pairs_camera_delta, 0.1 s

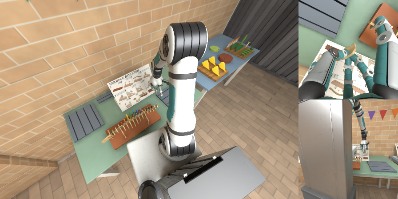R 55 -93 908, 0 53 85, -99 14 -8, 3, tips 0 -10 146, 89 -29 145, 7 7 148, -5 7 147, -89 -29 145. Base. Camera 913, 0 -56 -83

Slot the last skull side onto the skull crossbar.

position x=-55 y=+16 z=-29 rotation rx=-0.1 ry=-8.6 rz=-12.0 grip=-3 thumb thumb_x=+0 thumb_y=+13 thumb_z=-8 index index_x=+0 index_y=+0 index_z=+0 middle middle_x=-9 middle_y=-10 middle_z=-8 ring ring_x=+10 ring_y=-14 ring_z=-11 little little_x=+0 little_y=+0 little_z=+0
